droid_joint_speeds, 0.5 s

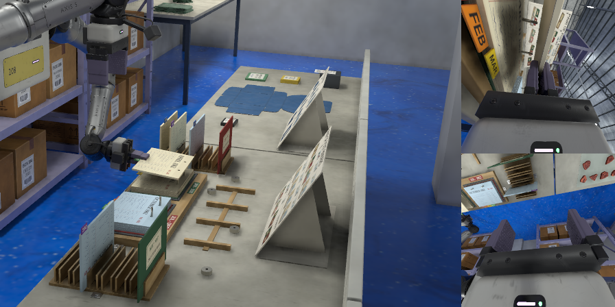R joints 106 60 -82 119 108 -105 62, 420 -280 540, 0 0 -100, 0 -100 0, 94. L joints 14 69 -97 106 -79 -82 52, 277 404 103, 100 2 -10, 10 0 100, 6. Torso joints 499. Base. Camera 920 -1575 862, -17 93 -33, 98 20 6

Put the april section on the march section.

[0.00, 0.00, 0.00, 0.00, 0.00, 0.00, 0.00, 0.00, 0.00, -0.01, 0.00, -0.05, -0.02, 0.03, 0.04, 1.00, 0.000, 0.000, 0.000, 0.000]
